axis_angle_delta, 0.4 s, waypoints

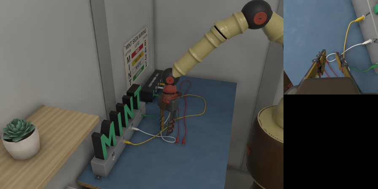R 633 75 104, 6 9 -99, 84 -54 0, 36. Base. Camera 571 1056 909, 15 -84 -52, -99 -15 -4

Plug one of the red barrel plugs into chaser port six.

position: -4.2 -1.7 -1.2; rotation: -0.01 0.01 1.00 17.6
base: 0.0 0.0 0.0
